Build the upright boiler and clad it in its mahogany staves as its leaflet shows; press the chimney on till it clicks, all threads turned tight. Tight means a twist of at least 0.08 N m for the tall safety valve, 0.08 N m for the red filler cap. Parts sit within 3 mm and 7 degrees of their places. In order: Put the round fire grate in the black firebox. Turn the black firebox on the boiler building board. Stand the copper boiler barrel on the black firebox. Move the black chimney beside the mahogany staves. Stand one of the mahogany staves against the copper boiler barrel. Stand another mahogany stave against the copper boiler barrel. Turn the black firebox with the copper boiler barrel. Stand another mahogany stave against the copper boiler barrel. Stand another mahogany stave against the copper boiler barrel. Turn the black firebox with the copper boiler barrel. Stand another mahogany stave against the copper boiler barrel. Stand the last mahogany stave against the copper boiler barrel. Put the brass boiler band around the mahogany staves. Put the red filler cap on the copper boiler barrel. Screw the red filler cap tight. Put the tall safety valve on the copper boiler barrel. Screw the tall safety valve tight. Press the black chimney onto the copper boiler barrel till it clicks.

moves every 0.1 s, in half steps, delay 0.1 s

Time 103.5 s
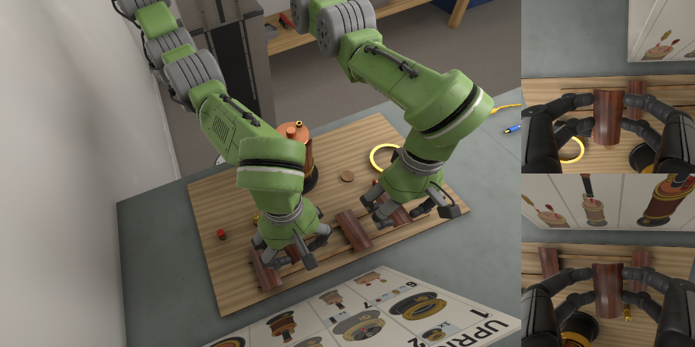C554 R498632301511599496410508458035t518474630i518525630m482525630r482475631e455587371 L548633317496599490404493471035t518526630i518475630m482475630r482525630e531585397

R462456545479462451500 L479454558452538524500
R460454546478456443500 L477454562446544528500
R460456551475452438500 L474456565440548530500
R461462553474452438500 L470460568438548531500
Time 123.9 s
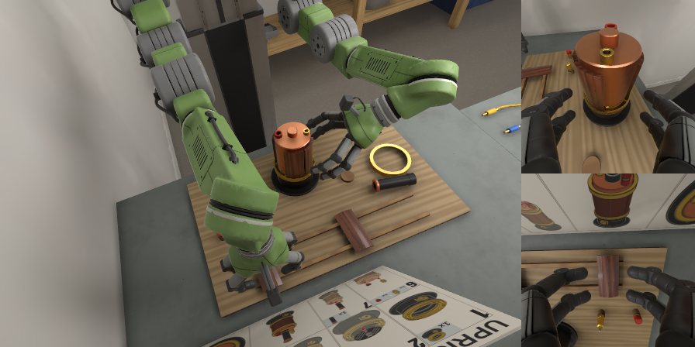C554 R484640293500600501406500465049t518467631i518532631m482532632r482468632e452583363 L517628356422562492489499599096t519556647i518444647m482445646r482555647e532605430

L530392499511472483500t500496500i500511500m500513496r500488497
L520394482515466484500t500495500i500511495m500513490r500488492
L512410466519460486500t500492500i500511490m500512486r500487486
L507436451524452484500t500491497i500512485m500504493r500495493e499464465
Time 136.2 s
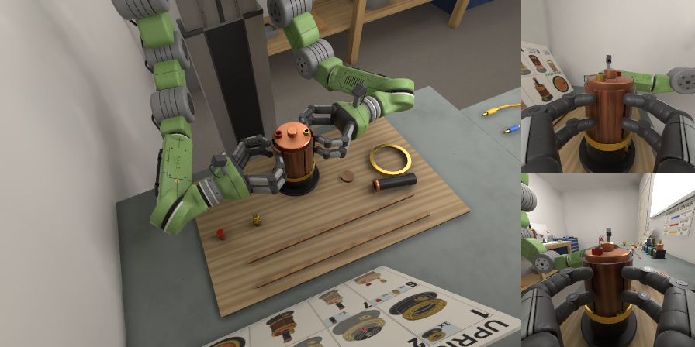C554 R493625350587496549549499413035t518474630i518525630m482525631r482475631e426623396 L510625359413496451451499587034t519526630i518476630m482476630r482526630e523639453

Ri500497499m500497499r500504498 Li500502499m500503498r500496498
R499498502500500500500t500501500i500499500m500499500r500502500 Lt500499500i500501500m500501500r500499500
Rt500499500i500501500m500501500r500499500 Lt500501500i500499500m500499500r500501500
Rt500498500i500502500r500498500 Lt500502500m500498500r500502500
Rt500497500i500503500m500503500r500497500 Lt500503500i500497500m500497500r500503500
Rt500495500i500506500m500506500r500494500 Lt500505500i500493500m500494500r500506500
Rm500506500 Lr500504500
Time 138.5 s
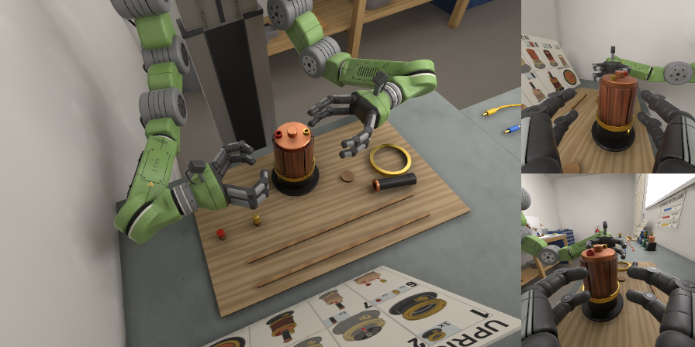C554 R482619337589515542542503409049t518467631i518532631m482532632r482467632e422616388 L525622360417511446445493583098t519557647i518443646m482443647r482557647e529636450

R444486447477526568500 L553514502554472462500
R445488450475528572500 L553520502558470459500
R450492454477526568500 L551526501558470457500
R458492459478522560500e512448496 L550526499561468456500e512462460
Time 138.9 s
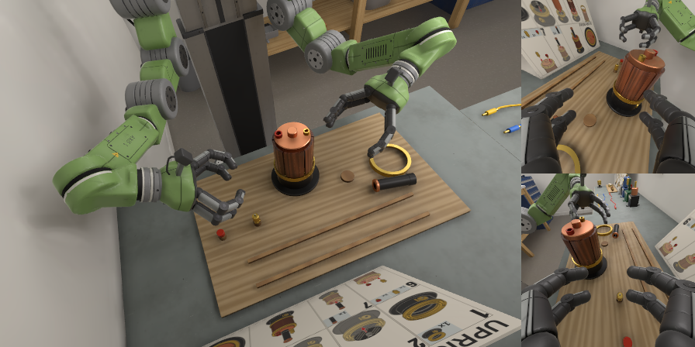C554 R471619325576562520523504403049t518467631i518532631m482532632r482467632e421606385 L537627360437555444426481565101t519558647i518442646m482442647r482557646e532629447

R471496471485516543500 L551526497561468456500
R483498484491510529500 L551526497561468456500
R493502495 L549528496560470458500
L547526495558470457500
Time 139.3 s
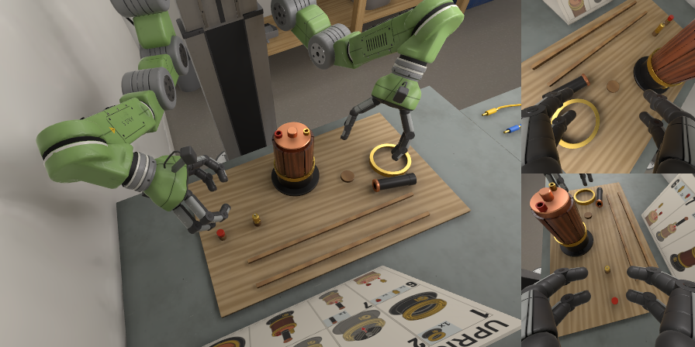C554 R466619321562578509514501401049t518467631i518532631m482532632r482467632e423601385 L547634360466586462411483541101t519558647i518442646m482442647r482558646e533622440

R499498502499500502500 L542524498555472460500
L535522499548476466500
L524516499534484475500
L515512500520490482500
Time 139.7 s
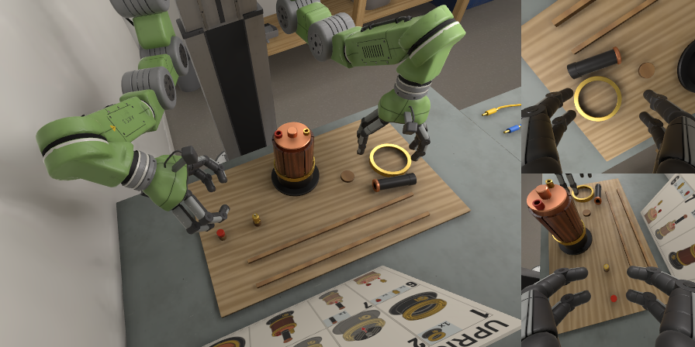C554 R466619320561579509514500401049t518467631i518532631m482532632r482467632e423601385 L557639360494600493402496520101t519558647i518442646m482442647r482558646e531608430

L506506502510496491500
L501502503503498497500
Re500492504 Le495468507
hold
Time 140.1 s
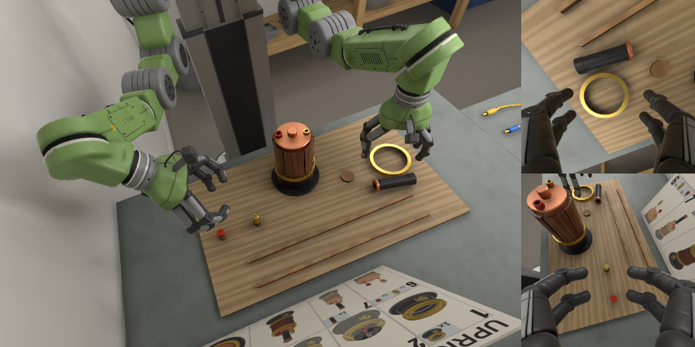C554 R466619320561579509514500401049t518467631i518532631m482532632r482467632e423601385 L558640360500600500401500516101t519558647i518442646m482442647r482558646e531605426

hold
hold
L503510503
L505524504e502510501
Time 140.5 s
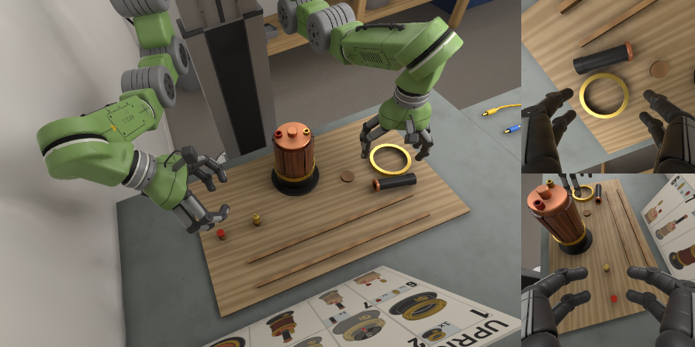C554 R466619320561579509514500401049t518467631i518532631m482532632r482467632e423600386 L558641360500600500401500516101t519558647i518442646m482442647r482558646e530602428

L508538507500502500500e500518504
L508544507
L506538507
L503520503
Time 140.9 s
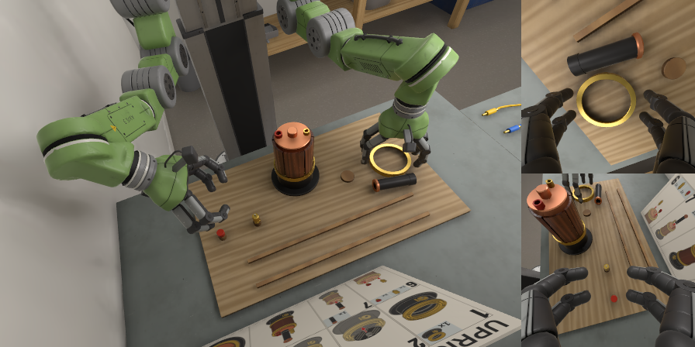C554 R466619320561579509514500401049t518467631i518532631m482532632r482467632e423600386 L560648360500600500402500517101t519558647i518442646m482442647r482558646e530605429

L501508503
hold
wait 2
Lt500494499i500506500m500505500r500495500
hold
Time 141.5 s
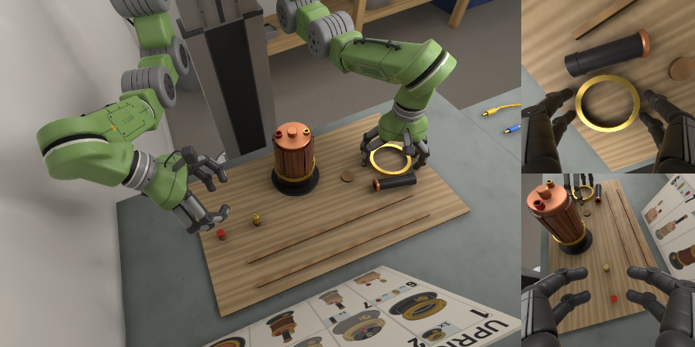C554 R466619320561579509514500401049t518467631i518532631m482532632r482467632e423600386 L560650360500600500402500517100t519558647i518442646m482442647r482557646e530607429

Li500506500m500505500r500495500
Lt500498500i500506500m500505500r500495500
Li500506500m500505500r500494500
Lt500498500i500506500m500505500
Lt500497500i500501500m500501500r500499500
Lt500496500
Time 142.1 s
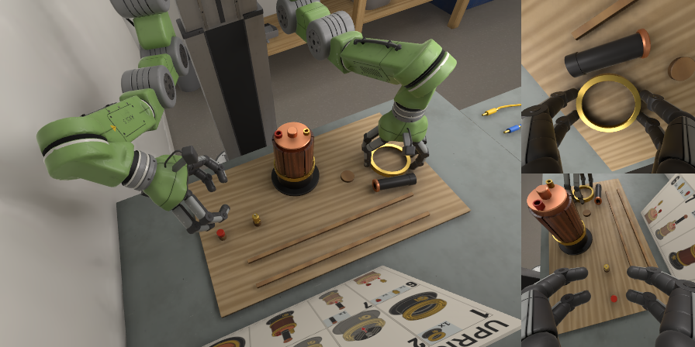C554 R466619320561579509514500401049t518467631i518532631m482532632r482467632e423600386 L560650360500600500402500517085t519551646i518450646m482450646r482551646e530607429

Li500508501m500507501r500492501
Lt500493501i500516500m500515500r500485500
Lt500488500i500522499m500521499r500479499
Li500520499
Lm500518499
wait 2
R499496504e500494500 L499496502
R499488504e500486500 L499488502
R499476502e500474500 L499476502e501478496
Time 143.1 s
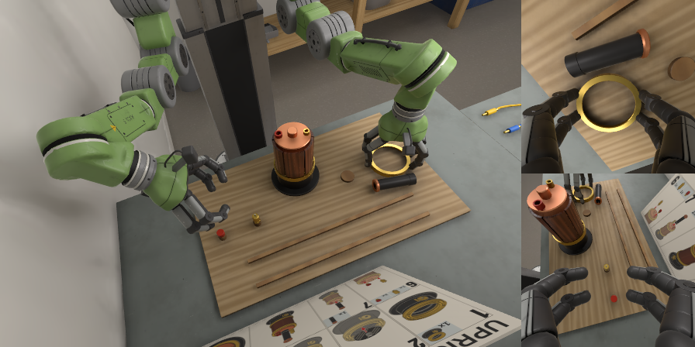C554 R466618320561579509514500401049t518467631i518532631m482532632r482467632e423599386 L560650360500600500401500517082t519550646i518452647m482452647r482550646e530606429

R499464502e501464498 L499464502e501466496
R499452502e501454498 L499450502e501454496
R499442504e501446498 L499442502e501446496
R500438504e501444498 L499438502e501444496
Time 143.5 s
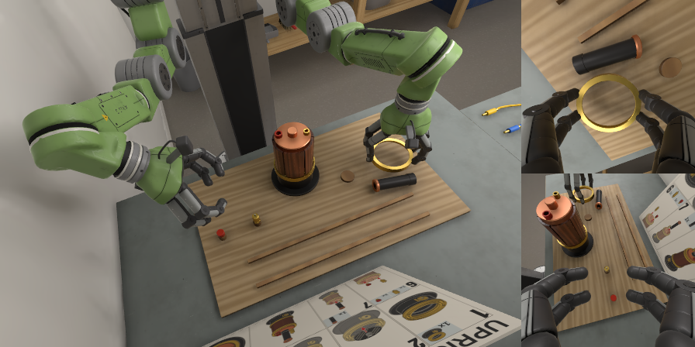C554 R466612320561579509514500401049t518467631i518532631m482532632r482467632e423592386 L560643360500600500402500517082t519550646i518452647m482452647r482550646e530600429

R501442503e501446496 L499442502e501446496
R499446502e500448496 L499444502e501448496
R499452502e499452497 L501450503e501450496
R499452502e501454498 L501452503e501452496
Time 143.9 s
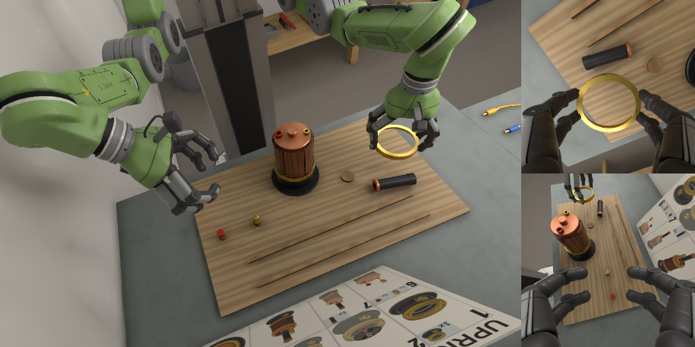C554 R466600320561579509514500401049t518467631i518532631m482532632r482467632e423581386 L560632360500600500401500517082t519550646i518452647m482452647r482550646e530589429

R500454504e501456498 L499454504e501454496
R499454504e501456498 L499454504e501456496
R499454502e499458497 L499454502e501454496
R499454502e500456496 L499452502e501454496
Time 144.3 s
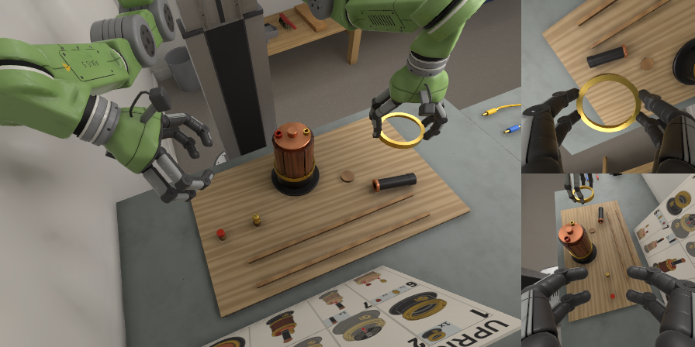C554 R466589320561579509514500401049t518467631i518532631m482532632r482467632e423569386 L560621360500600500402500517082t519550646i518452647m482452647r482550646e530577429

R501454503e501456498 L499452502e501454496
R499454504e501456498 L499454502e501456496
R499456504e501460498 L500458504e501458496
R499456504e499460497 L500456504e501458496
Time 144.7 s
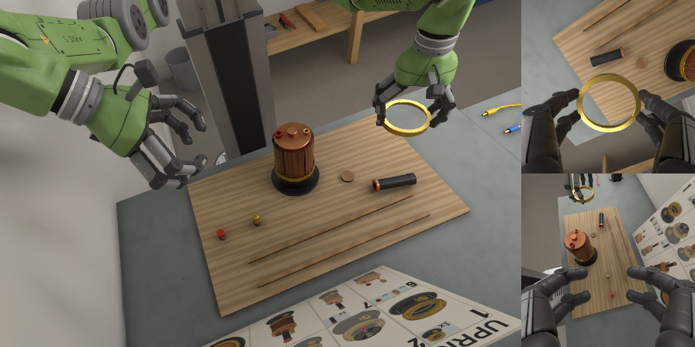C554 R466580320561579509514500401049t518467631i518532631m482532632r482467632e423560386 L560612360500600500402500517082t519550646i518452647m482452647r482550646e530568429

R501462503e501462498 L499460502e501460496
R499472502e500470500 L499472502e499468497
R499484502e501484498 L499484502e499480497
Le501494496
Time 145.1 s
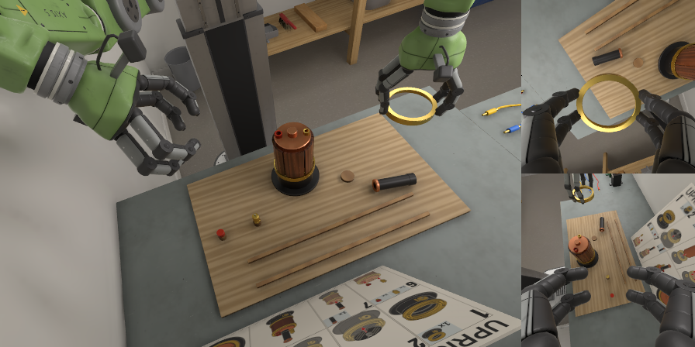C554 R466574320561579509514500401049t518467631i518532631m482532632r482467632e423554386 L560605360500600500402500517082t519550646i518452647m482452647r482550646e530562429

hold
Re498500499 Le499500497
hold
L499498504
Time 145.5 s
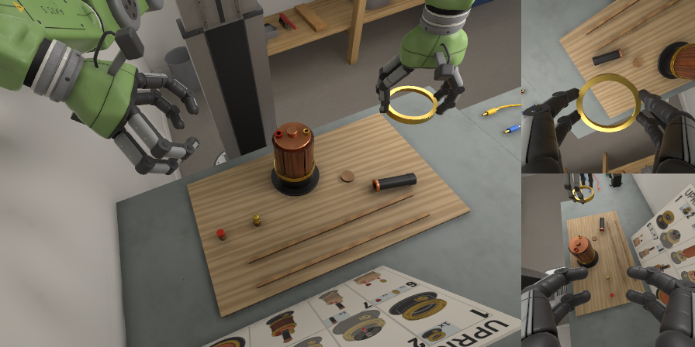C554 R466573320561579509514500401049t518467631i518532631m482532632r482467632e423554386 L560605360500600500402500517082t519550646i518452647m482452647r482550646e530562429

L492498503500502500500
L480498501500506500500
L458498498500514500500
L432498496500522500500
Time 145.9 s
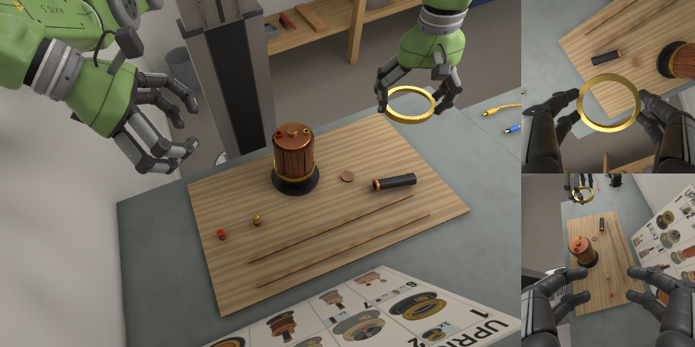C554 R466573320561579509514500401049t518467631i518532631m482532632r482467632e423554386 L558605360500600500402500519082t519550646i518452647m482452647r482550646e529562429

L410496494500530500500
R499498504 L393496491500536500500
L385496492500540500500e459504501
L385496492502540501500e460504497
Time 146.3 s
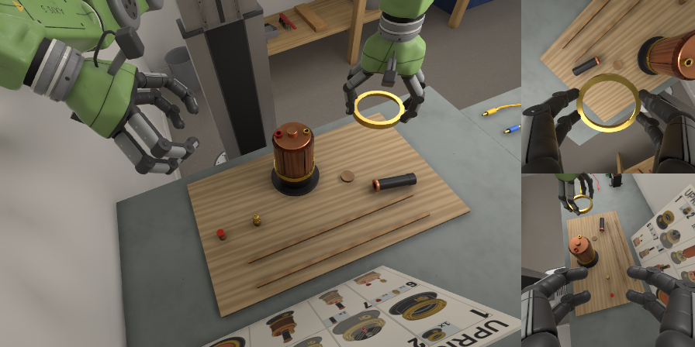C554 R466573320561579509514500401049t518467631i518532631m482532632r482467632e423554386 L538605358500600500409501541082t519550646i518452647m482452647r482550646e520563431

L385498490502540501500e462502493
L385498490501540503500e463502489
L393502491499536502500
L408506493499530502500
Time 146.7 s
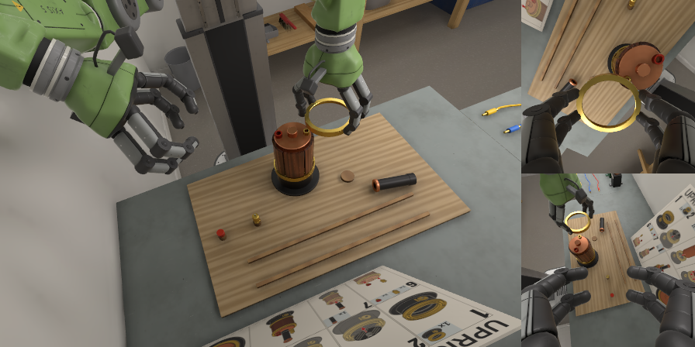C554 R466574320561579509514500401049t518467631i518532631m482532632r482467632e423554386 L515605356501600500425500566082t519550646i518452647m482452647r482550646e512564430

L432510496499522502500
L459518501499514502500
L482518501499508502500
L497514503
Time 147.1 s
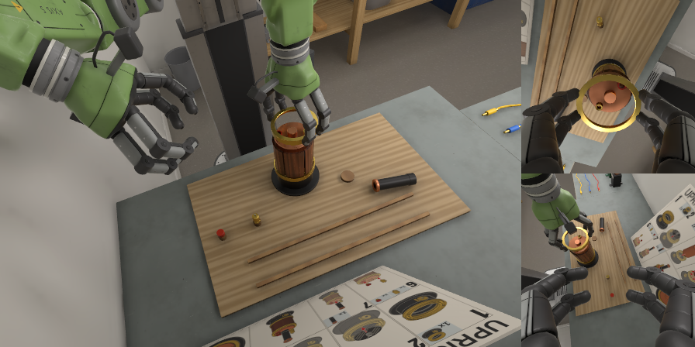C554 R465573320561579509514500401049t518467631i518532631m482532632r482467632e423554386 L502607355500600500434500575082t519550646i518452647m482452647r482550646e509565429

L502506501
hold
hold
hold
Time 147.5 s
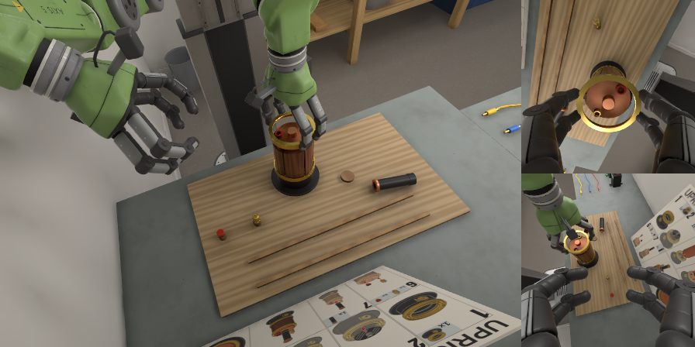C554 R466573320561579509514500401049t518467631i518532631m482532632r482467632e423554386 L502609354500600500435500576082t519550646i518452647m482452647r482550646e509566429

hold
hold
hold
L502498505
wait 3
L501502503
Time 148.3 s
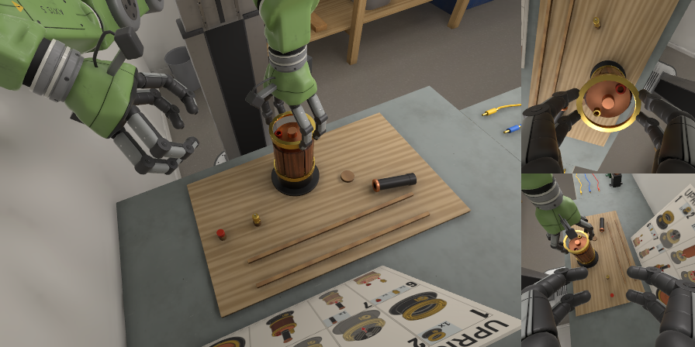C554 R466573320561579509514500401049t518467631i518532631m482532632r482467632e423554386 L502609355500600500435500576082t519550646i518452647m482452647r482550646e509566430

L503508503499500502500
L503514503
L503518503499500504500
L501516503
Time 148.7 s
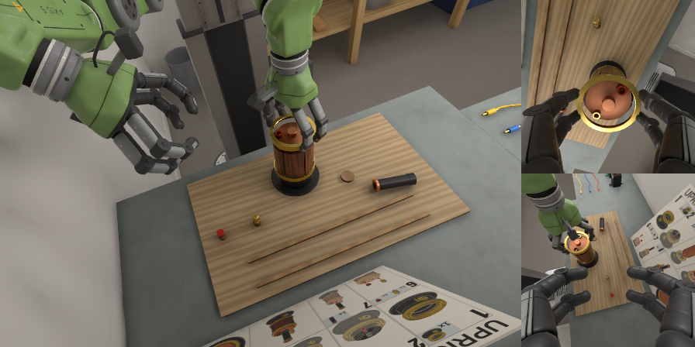C554 R466573320561579509514500401049t518467631i518532631m482532632r482467632e423554386 L502612355499600500435500576082t519550646i518452647m482452647r482550646e509567430

L503514503
L501510503
L501508503
L501508503
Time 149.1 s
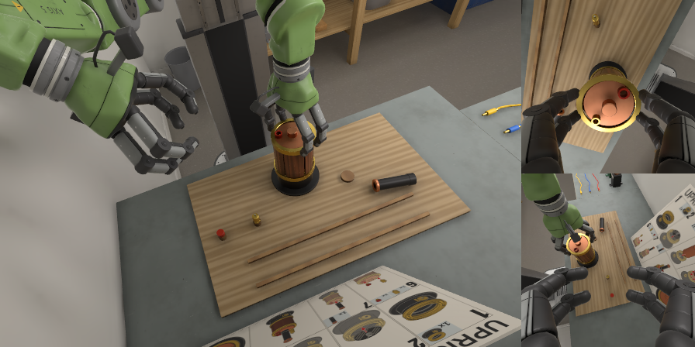C554 R466573320561579509514500401049t518467631i518532631m482532632r482467632e423554386 L502615355498600499435499576082t519550646i518452647m482452647r482550646e510569430

L500510504
L500510504
L501506503
hold
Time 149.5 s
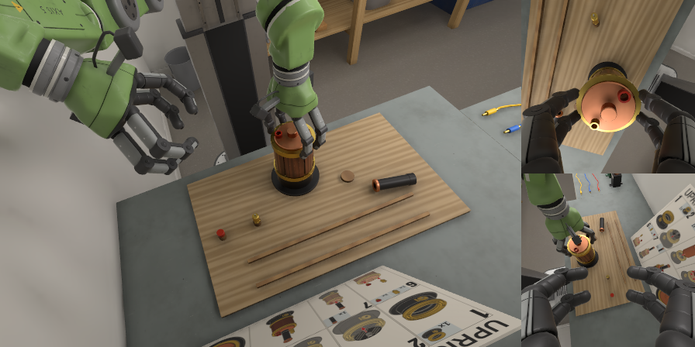C554 R466573320561579509514500401049t518467631i518532631m482532632r482467632e423554386 L502617355498600499435499576082t519550646i518452647m482452647r482550646e510571431

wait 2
Lt499490501i501517500m501516500r501482500
Lt499500502i501506502m501506502r501492502
Lt499511503i500490503m500490503r500508503
Lt500520500i500482501m500482501r500516501
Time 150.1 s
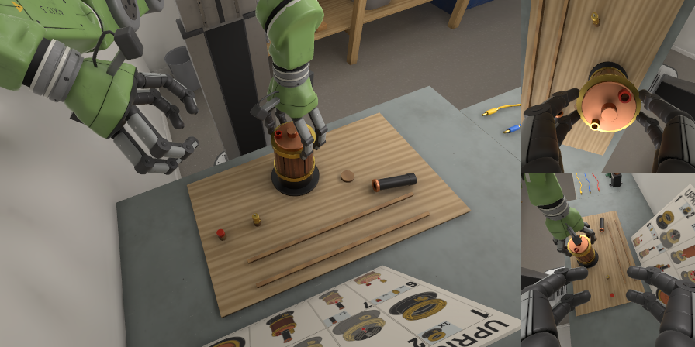C554 R466573320561579509514500401049t518467631i518532631m482532632r482467632e423554386 L502617355498600499435500576087t518553649i518450648m482450648r482552648e510570431

Lt500520499i500477499m500477499r500521499
Lt500512498r500517498
Lt500505499i500490498m500491498
Lt500502499r500503499
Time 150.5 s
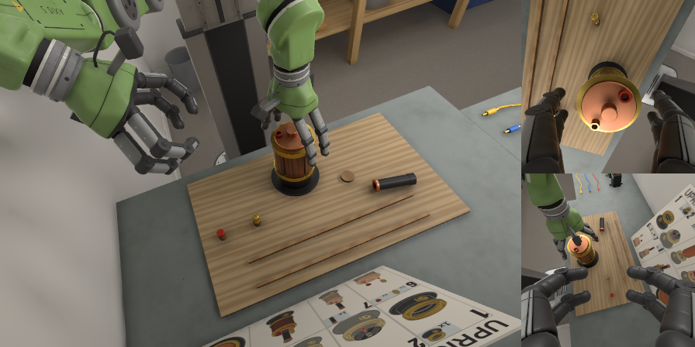C554 R466573320561579509514500401049t518467631i518532631m482532632r482467632e423554386 L502617355498600499435499576126t518573647i518427647m482428647r482574647e510571431

Lt500502499i500499499
R500502504498496499500t500506499i500495499m500495499r500505499 L500494504t500491499i500505499m500505499r500494499
R501508503495488502500t500511499i500489499m500489499r500511499 L501488503t500488500i500511500m500511500r500489500
R502518501491476507500t500501499i500498499m500498499r500502499e506482490 L501476503t500496501i500503501m500503501r500497501e500496496
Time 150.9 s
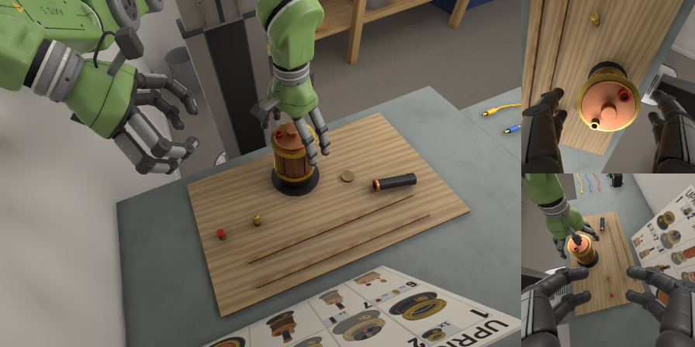C554 R466574320561579510516500401044t518470631i518530631m482530631r482470631e423554386 L502616355498600499435499576123t518569647i518430647m482430647r482570647e510570431

R503528499487460512500t500504499i500494498m500494498r500507498 L503460503499500502500t500496501i500509502m500509502r500491502
R501540498481444514500t500503500i500497500m500496500r500504500 L511454504496502509500t500500499i500503499m500503499r500497499
R501552498478434517500i500495500m500495500 L522462509490506520500t500499499i500502499m500501499r500498499
R503554499475428520500i500497501r500503501 L538478513482514534500t500499499i500500498m500500498r500500498
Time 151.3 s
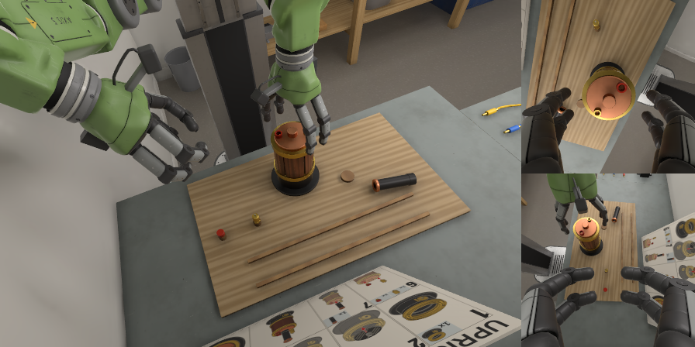C554 R465581320550585519547492412031t518476630i518523630m482523630r482477630e425551382 L503609355494600497436498577109t518563647i518438648m482439648r482561648e510568431

R504554501473426519500t500499500i500499500r500501500e531492487 L556498521475520550500t500497501i500504501m500504501r500496501
R503554503473426519500t500501499i500496499m500496498r500505498e533504494 L570514524468522563500t500499500i500501500m500501500r500499500e534528527
R503556503473426519500t500499500i500499500m500499500r500501500e519506497 L576524524466524568500t500497501i500505501m500504501r500495501e555536540
R502554501473426519500t500502499i500496499m500497499r500504499e533528505 L576530524463526571500t500500499i500498499m500498499r500502499e534520518
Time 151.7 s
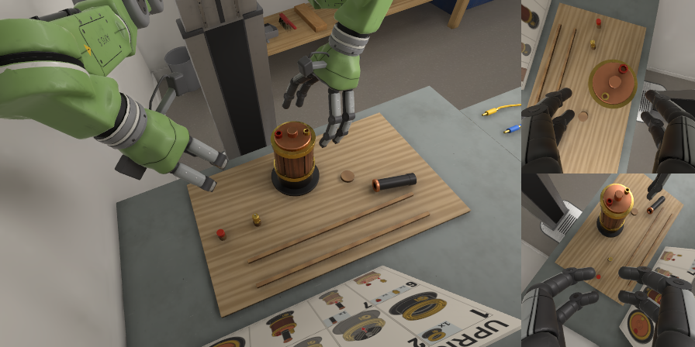C554 R465595319523595522589489455027t518477630i518520630m482520630r482481630e433550379 L516609359452586481452492587106t518562647i518440647m482439647r482560647e522574442

R502558501473426519500t500502501i500501501m500501501r500498501 L575534524463526571500
R500558500476426516500e526548517 L563538519463522571500m500498499
R498560499480424513500 L542544515463516569500i500499500
R498560499482422508500 L507556509467506564500
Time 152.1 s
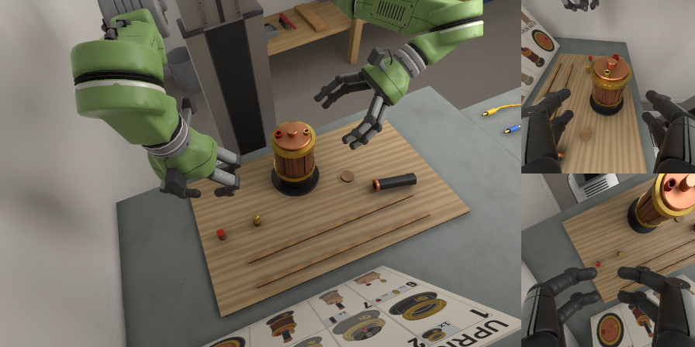C554 R464607319503599513600496508025t518479631i518520631m482520630r482479631e438560382 L527616362414544474470496595108t518562646i518438647m482438647r482562646e535578440

R497560501487420501500 L469564502474496559500
R493558501492420499500 L438564494481492546500
R494560500495420496500 L419556487487490533500
R494562500495420496500e498538510 L415540481492492520500
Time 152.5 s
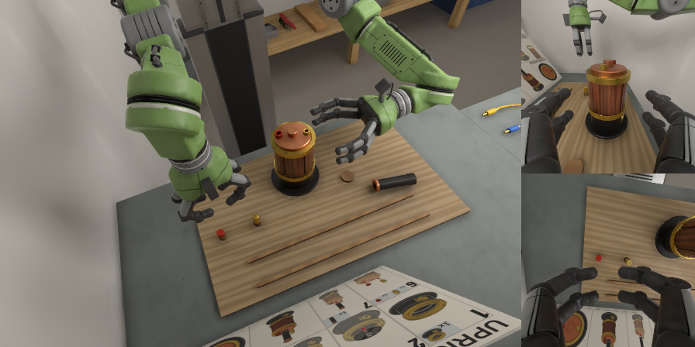C554 R464618318497600507583499555025t518479631i518521631m482521630r482479631e439571385 L520626361406511468468500595108t518562646i518438647m482438647r482562646e538584437

R494562500495420496500e497512507 L422524479e467530502
R496560500495420496500 L438510482
R497560501495418496500 L453504488
R497556501495422496500 L469500492
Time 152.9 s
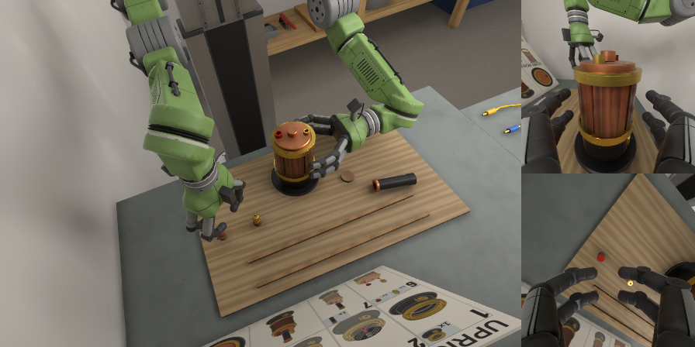C554 R463633317498600503534498594025t518479631i518521631m482521630r482479631e438579388 L505631356406504465465500594108t518562646i518438647m482438647r482562646e531591437

R496550499495430496500 L480500496
R496540499497446497500 L489500500
R497526501499464497500
R499514502498480499500
